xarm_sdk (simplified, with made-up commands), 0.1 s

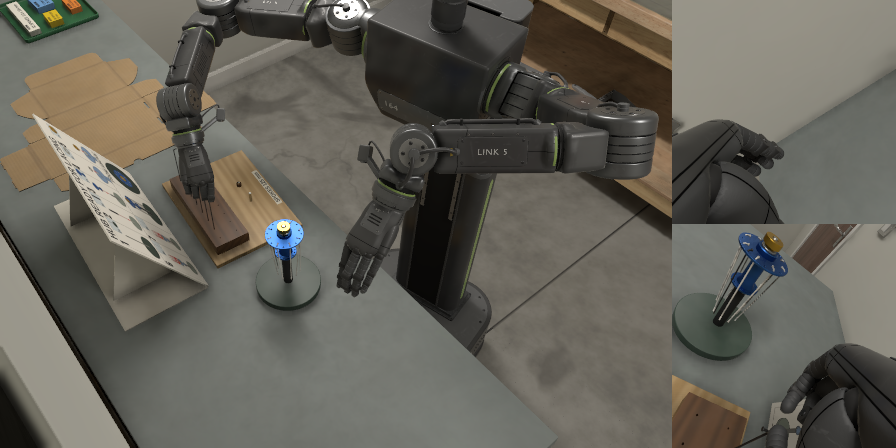R 472 -285 152, 0 1 -100, 56 83 0, 5, tips 15 27 90, 15 52 92, 5 36 62, -8 34 55, -18 33 50. L 546 159 347, 0 0 -100, -100 0 0, 81, tips 13 10 103, 18 -89 104, 3 -90 105, -11 -90 102, -24 -88 86. Base. Camera 1061 493 1155, -52 -39 -76, -60 80 0
right.set_servo_cartesian([471.9, -284.7, 151.9, 179.7, -0.2, 146.1])
right.set_gripper_position(53)
right.move_thumb(14.9, 26.7, 90.2)
right.move_index(14.8, 52.3, 92.1)
right.move_middle(5.2, 36.5, 62.3)
right.move_ring(-8.0, 34.1, 55.3)
right.move_little(-17.8, 32.9, 49.7)
left.set_servo_cartesian([546.0, 158.6, 346.6, 179.9, 0.1, -89.9])
left.set_gripper_position(850)
left.move_thumb(12.6, 10.3, 103.3)
left.move_index(17.7, -89.0, 104.3)
left.move_middle(3.3, -89.5, 105.2)
left.move_ring(-10.5, -90.1, 102.1)
left.move_little(-23.7, -87.9, 85.7)
base.move(0.0, 0.0, 0.0)

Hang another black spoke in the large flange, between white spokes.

right.set_servo_cartesian([472.2, -286.0, 139.1, 179.8, -0.2, 146.0])
right.set_gripper_position(52)
right.move_thumb(14.4, 26.4, 90.6)
right.move_index(15.0, 51.6, 91.9)
right.move_middle(5.2, 36.6, 62.5)
right.move_ring(-8.1, 34.1, 55.5)
right.move_little(-18.1, 33.4, 49.1)
left.set_servo_cartesian([546.1, 158.6, 346.6, 179.8, 0.0, -89.9])
